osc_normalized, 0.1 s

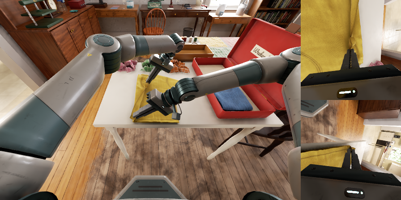R 438 64 31, 0 77 -64, 0 64 77, 5. L 696 10 33, 0 50 -87, 0 87 50, 3. Base. Head 0 48. Camera 135 -1 481, 67 0 -75, 0 -100 0

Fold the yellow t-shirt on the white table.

[0.000, -0.005, 0.006, 0.001, -0.012, 0.000, 0.77, 0.001, -0.004, 0.000, 0.000, 0.000, 0.000, 0.78, 0.000, 0.000, 0.000, 0.000, 0.000]
